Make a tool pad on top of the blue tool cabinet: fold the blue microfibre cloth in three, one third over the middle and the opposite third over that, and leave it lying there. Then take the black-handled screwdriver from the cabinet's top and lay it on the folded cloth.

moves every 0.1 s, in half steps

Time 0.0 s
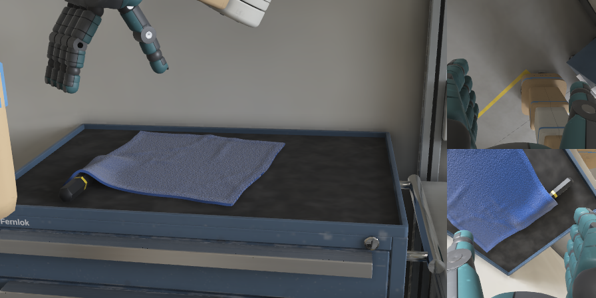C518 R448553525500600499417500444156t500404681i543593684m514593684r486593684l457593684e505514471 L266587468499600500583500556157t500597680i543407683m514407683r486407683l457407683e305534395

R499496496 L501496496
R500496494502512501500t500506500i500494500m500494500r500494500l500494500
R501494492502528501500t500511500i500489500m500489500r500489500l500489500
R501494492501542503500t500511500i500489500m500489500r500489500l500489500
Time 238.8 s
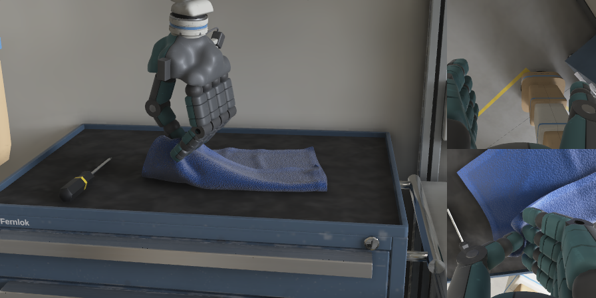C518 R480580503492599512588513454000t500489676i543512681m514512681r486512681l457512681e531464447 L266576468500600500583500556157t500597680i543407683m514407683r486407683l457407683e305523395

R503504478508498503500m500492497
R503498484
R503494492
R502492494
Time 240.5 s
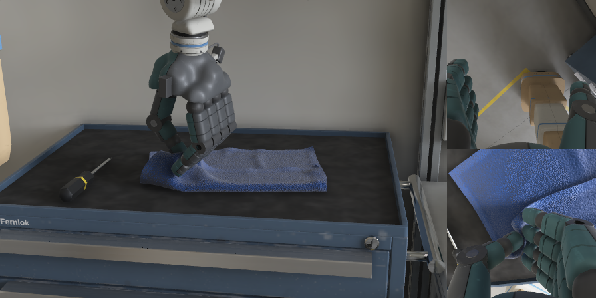C518 R480586504492599511588513454000t500489676i543512681m514512681r486512681l457512681e535483441 L266576468499600500583500556157t500597680i543407683m514407683r486407683l457407683e305523394

R507500473496500499500
R507500475496500499500
R505500474496500499500r500492497
R505500472497500497500
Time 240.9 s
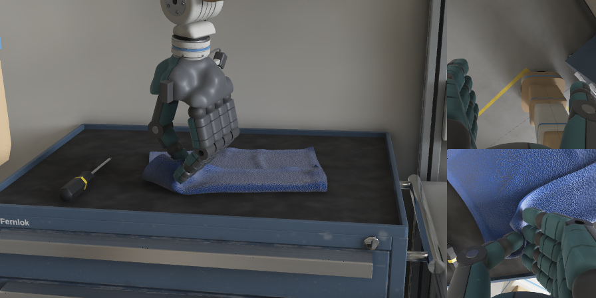C518 R481587499493599509588510453000t500489676i543512681m514512681r486512681l457512681e536481440 L266576468499600500583500556157t500597680i543407683m514407683r486407683l457407683e305523395

R505498474497500497500
R503496484
Ri500492497
hold
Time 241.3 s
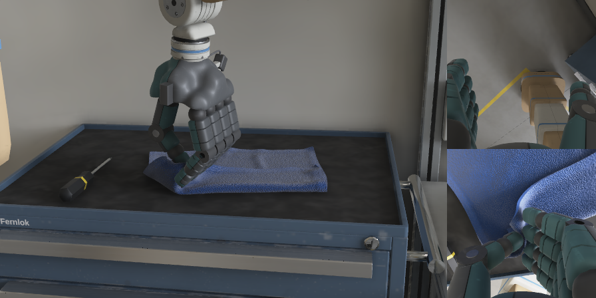C518 R482588497494600507588509453000t500489676i543512681m514512681r486512681l457512681e536480439 L266576468499600500583500556157t500597680i543407683m514407683r486407683l457407683e305523395

hold
hold
R499492496t500515493i500494498m500494498r500494498l500494498
R499490497t500500499i500505500m500504500r500505500l500505500
R499490497t500482504i500516502m500516502r500516502l500516502
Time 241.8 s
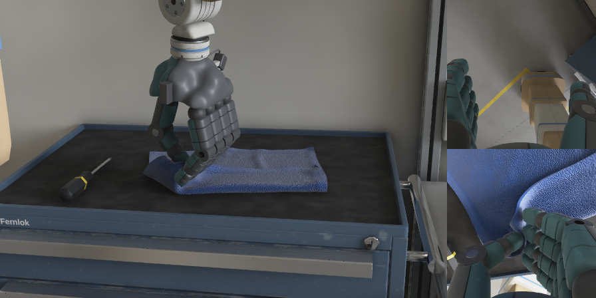C518 R482587497494600507588509453000t500489676i543512682m514512682r486512682l457512682e536480440 L266576468499600500583500556157t500597680i543407683m514407683r486407683l457407683e305523395

R498490499t500476504i500519502m500519502r500519502l500519502
R496490499t500475504m500517502r500517502
R499490497t500484502m500509500r500509500
R499490497t500492501m500503500r500503500l500503500
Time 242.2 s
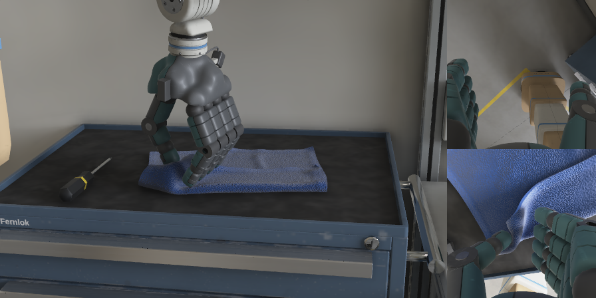C518 R481586498494600507588509453038t500467680i543532684m514532684r486532684l457532684e536479440 L266576468499600500583500556157t500597680i543407683m514407683r486407683l457407683e305523395

R499486497
R503470497t500499500
R505454498498498499500
R495450509495500496500
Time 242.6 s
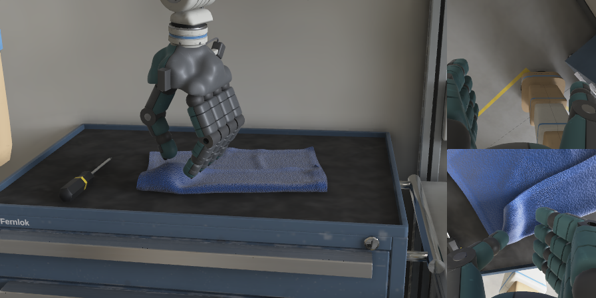C518 R481581498494600507588508453041t500465680i543532684m514532684r486532684l457532684e532465446 L266576468499600500583500556157t500597680i543407683m514407683r486407683l457407683e305523395

R486450521494500494500
R484456528492500493500
R485464526492500493500
R489480513
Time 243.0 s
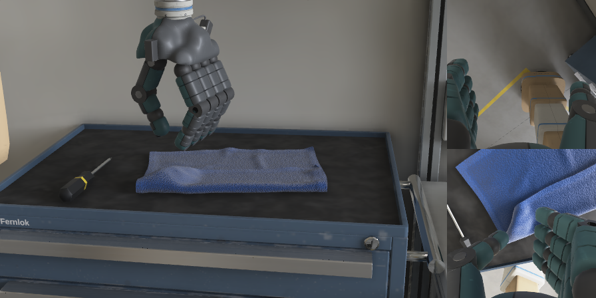C518 R478573504499600501588501453041t500465680i543532684m514532684r486532684l457532684e531473448 L266576468499600500583500556157t500597680i543407683m514407683r486407683l457407683e305523395

R496492501498500499500
hold
R500494494
R502496494t500497500i500503500m500503500r500503500l500503500
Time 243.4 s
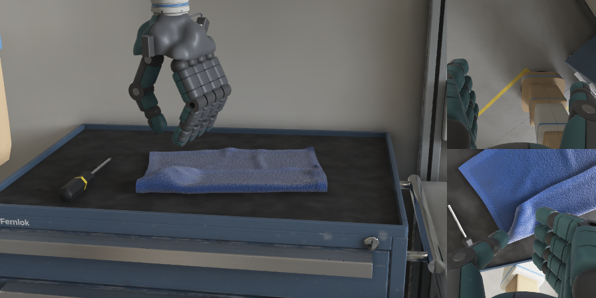C518 R477572505500600500588500453042t500465680i543532684m514532684r486532684l457532684e531476449 L266576468499600500583500556157t500597680i543407683m514407683r486407683l457407683e305523394

R502510494498500499500t500492500i500508500m500508500r500508500l500508500
R502526494494502500500t500491500i500509500m500509500r500509500l500509500
R500536494492502499500
R498538493490502499500
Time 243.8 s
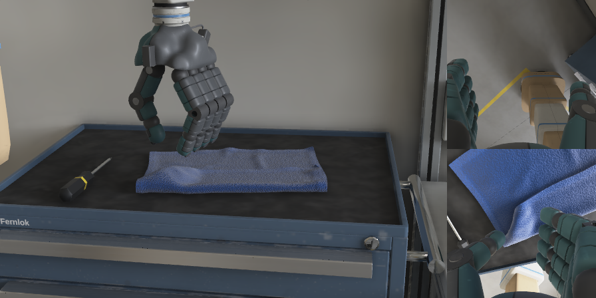C518 R477578505500600495588498453056t500458680i543540684m514540684r486540684l457540684e531491446 L266576468499600500583500556157t500597680i543407683m514407683r486407683l457407683e305523395

R496536492492502499500
R496532492494502498500
R500528494
R501524496
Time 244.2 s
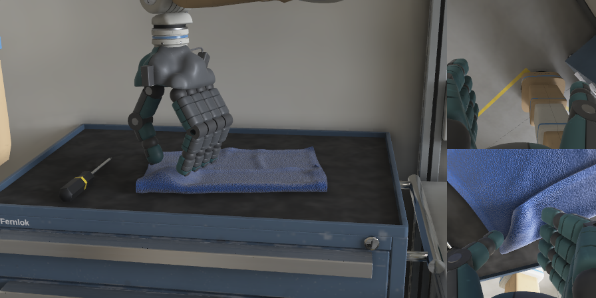C518 R476585504500600490588495452059t500456680i543541684m514541684r486541684l457541684e527506445 L266576468499600500583500556157t500597680i543407683m514407683r486407683l457407683e305523394

R501520496500500500500
R501518496
R499510496
hold
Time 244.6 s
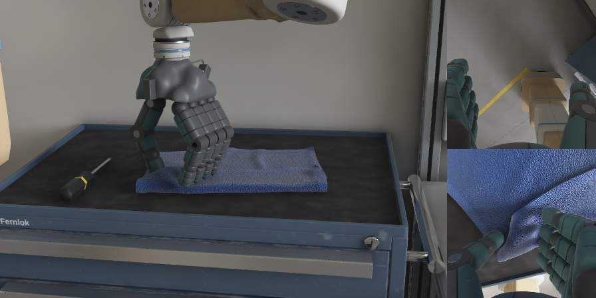C518 R476591504500599490588495452059t500456680i543541684m514541684r486541684l457541684e525511443 L266576468499600500583500556157t500597680i543407683m514407683r486407683l457407683e305523394

hold
hold
Rt500503500i500497500m500497500r500497500l500497500
Rt500508500i500491500m500491500r500491500l500491500
R501496498t500512500i500488500m500488500r500488500l500488500
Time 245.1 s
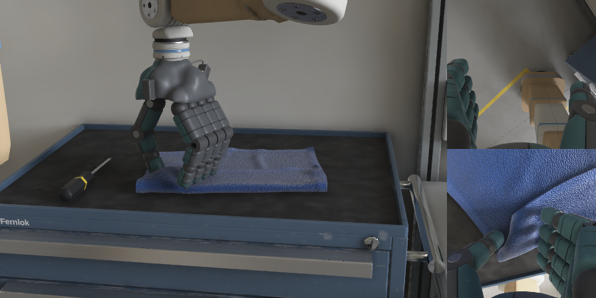C518 R476591504500600490588495452055t500458680i543539684m514539684r486539684l457539684e525511443 L266576468499600500583500556157t500597680i543407683m514407683r486407683l457407683e305523394

Rt500512500i500488500m500488500r500488500l500488500
Rt500512500i500488500m500488500r500488500l500488500
Rt500503500i500499500m500499500r500499500l500499500
Rt500512497i500495499m500495499r500495499l500495499
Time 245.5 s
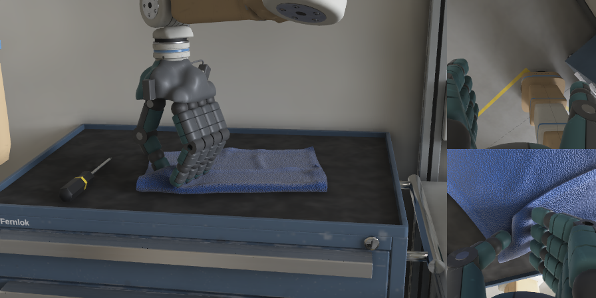C518 R476591504500599490588495452032t500469680i543526684m514526684r486526684l457526684e525511443 L266576468499600500583500556157t500597680i543407683m514407683r486407683l457407683e305523394

Rt500504500i500497500m500497500r500497500l500497500
Rt500504500
Rt500508498i500496499m500496499r500496499l500496499
Rt500519493i500492497m500492497r500492497l500492497
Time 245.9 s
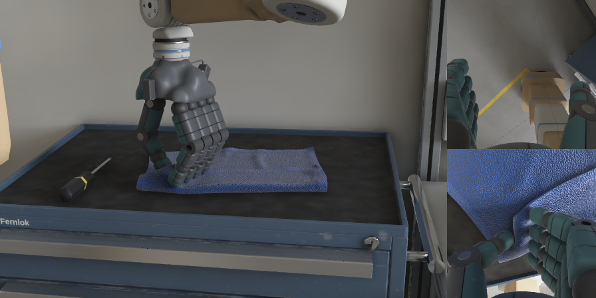C518 R476591504500599490588495452023t500474680i543523683m514523683r486523683l457523683e525511443 L266576468499600500583500556157t500597680i543407683m514407683r486407683l457407683e305523394

Rt500523491i500490497m500490497r500490497l500490497
Rt500515494i500493498m500493498r500493498l500493498
Rt500505499i500497500m500497500r500497500l500497500
Rt500498502
Rt500495503i500501501m500501501r500501501l500501501
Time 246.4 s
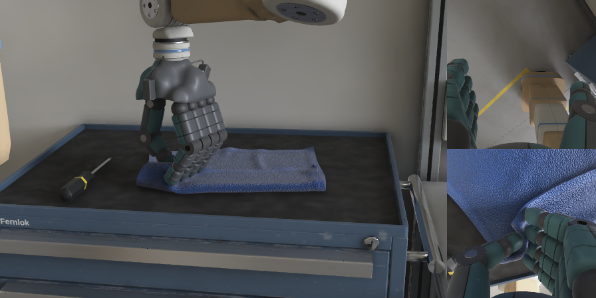C518 R476591504500599490588495452001t500489675i543516681m514516681r486516681l457516681e525511443 L266576468499600500583500556157t500597680i543407683m514407683r486407683l457407683e305523394

Rt500494503i500501501m500501501r500501501l500501501
Rt500494503
Rt500495503i500501501m500501501r500501501l500501501
Rt500495502i500501501m500501501r500501501l500501501
hold
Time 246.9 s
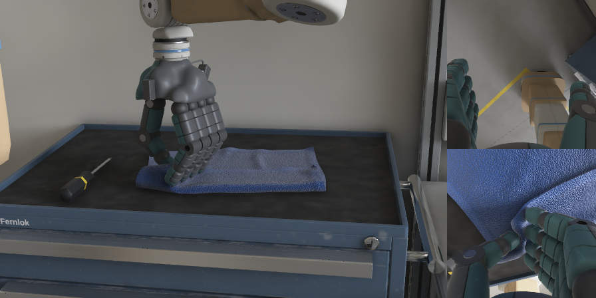C518 R476591504500599490588495452010t500482679i543517683m514517683r486517683l457517683e525511443 L266576468499600500583500556157t500597680i543407683m514407683r486407683l457407683e305523394

Rt500497501
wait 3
Rt500499501
hold
hold
Rt500506498i500497499m500497499r500497499l500497499
R501494496t500516494i500493498m500493498r500493498l500493498
Rt500525488i500489496m500489496r500489496l500489496
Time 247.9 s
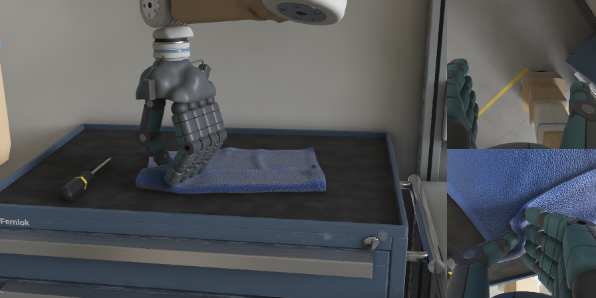C518 R476591504500599490588495452006t500483679i543515683m514515683r486515683l457515683e525511443 L266576468499600500583500556157t500597680i543407683m514407683r486407683l457407683e305523394

Rt500524487i500489496m500489496r500489496l500489496
Rt500520490i500490497m500490497r500490497l500490497
hold
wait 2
R501490498504500501500t500521489i500491496m500491496r500491496l500491496
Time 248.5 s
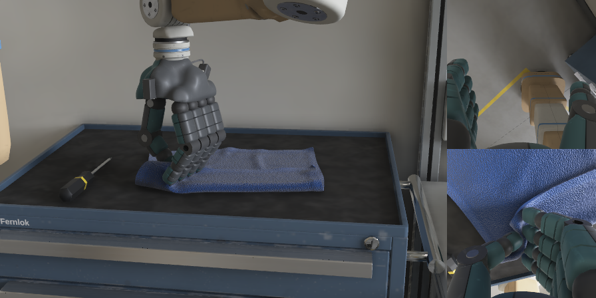C518 R476591504500599490588495452000t500488677i543512682m514512682r486512682l457512682e525511443 L266576468499600500583500556157t500597680i543407683m514407683r486407683l457407683e305523394

R504478501511498504500
R507468505516498503500
R507466505517498506500
R506468506516498508500
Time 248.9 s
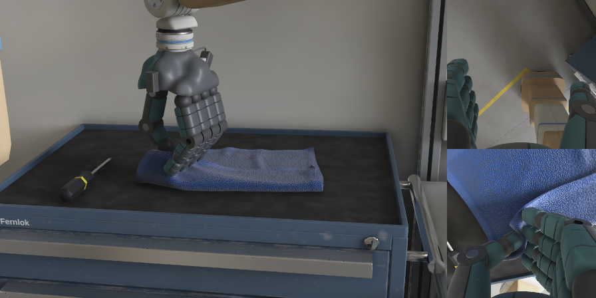C518 R477586505498600500588502453000t500488677i543511682m514512682r486512682l457511682e531498443 L266576468500600500583500556157t500597680i543407683m514407683r486407683l457407683e305523394

R508468507516500508500
R511470510514500507500
R511472510513500506500
R506478506511500506500
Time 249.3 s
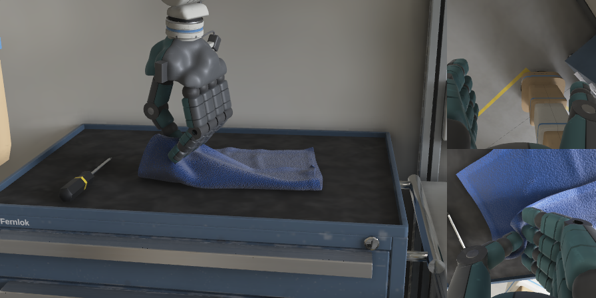C518 R479581508493599511588512453000t500488677i543511682m514511682r486511682l457511682e534478444 L266576468500600500583500556157t500597680i543407683m514407683r486407683l457407683e305523395

hold
hold
R501494496
hold
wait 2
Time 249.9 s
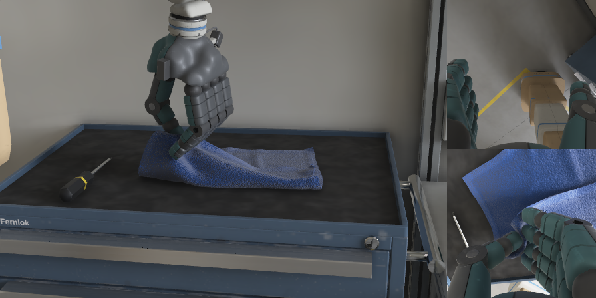C518 R479580509491599513587514454000t500488677i543511682m514511682r486511682l457511682e533474445 L266576468499600500583500556157t500597680i543407683m514407683r486407683l457407683e305523395

R502492494
hold
hold
hold
hold
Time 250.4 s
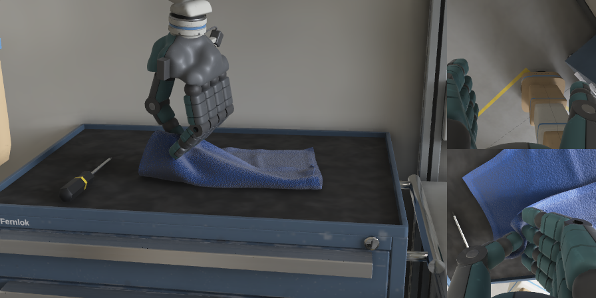C518 R479580509491599513588514454000t500488677i543511682m514511682r486511682l457511682e533473445 L266576468499600500583500556157t500597680i543407683m514407683r486407683l457407683e305523394

R498506495
R493518495
R494524494500498500500
R497520490
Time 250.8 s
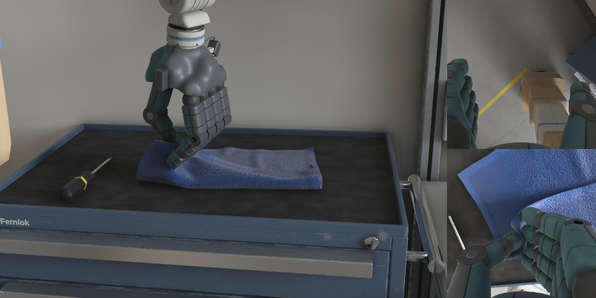C518 R478584508491599512588514454000t500488677i543511682m514511682r486511682l457511682e534484442 L266576468499600500583500556157t500597680i543407683m514407683r486407683l457407683e305523394

R501514485499500502500
R507506479
R510504478497500501500
R510504478
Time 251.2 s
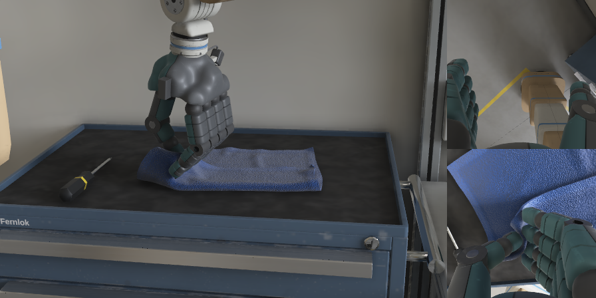C518 R479587505490599511588514454000t500488677i543511682m514511682r486511682l457511682e535486440 L266576468500600500583500556157t500597680i543407683m514407683r486407683l457407683e305523394

R512506479496500501500
R512506479494500500500
R511506481494500500500
R510506482494500498500
